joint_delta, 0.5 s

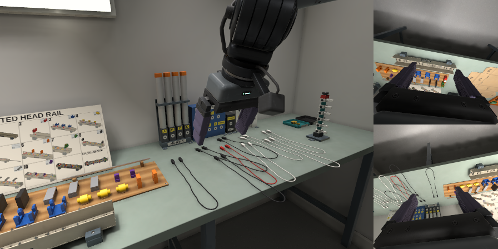R joints 30 57 -69 134 -66 -66 142, 318 -210 292, 43 0 -90, 0 100 0, 94. L joints -26 0 0 131 34 -91 -33, 314 290 282, 25 0 -97, 0 100 0, 94. Torso joints 698. Base. Camera 13 1 428, 87 -38 -31, -42 -91 -5

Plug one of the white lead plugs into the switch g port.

R500502501500500501499500 L501501499500500500502500 B545466500
